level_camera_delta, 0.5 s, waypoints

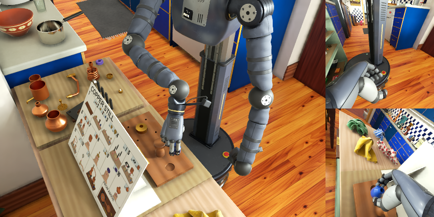R 48 850 664, 0 100 0, -22 0 -98, 27, tips 15 24 124, 24 66 125, 6 66 125, -10 42 56, -22 42 51. L 404 1174 852, 55 79 29, 48 -1 -88, 37, tips 15 -21 124, 21 -72 126, 4 -73 125, -13 -73 121, -28 -75 109. Base. Camera 1758, 0 70 72, 100 0 0

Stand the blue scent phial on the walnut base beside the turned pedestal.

R479544469499493499485t501514497i499492498m500493497r500500500l501499500 L500500500500500500501t500500500i500500500m500500500r500500500l500500500 B500500500
